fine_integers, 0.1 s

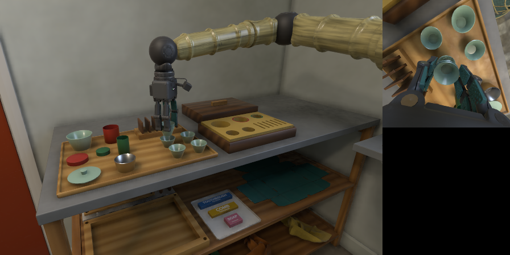R 744 -256 94, 0 0 -100, -10 100 0, 51. Camera 380 364 349, 38 -86 -36, -92 -40 -1
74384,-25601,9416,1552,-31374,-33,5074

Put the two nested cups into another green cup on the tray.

74406,-25585,9446,1551,-31386,-9,4600
